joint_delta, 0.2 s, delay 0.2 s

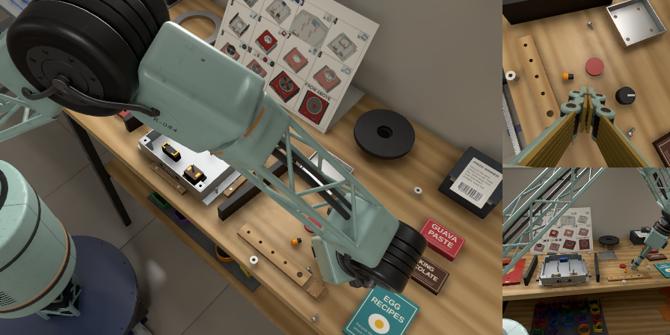R joints 113 48 88 24 61 42, -168 -779 35, 42 8 -91, 19 -98 0, 0. Torso joints 75. Base. Camera -534 -585 947, 54 -6 -84, -12 -99 0

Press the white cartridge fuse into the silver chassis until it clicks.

R500501501501498499519 B500500500
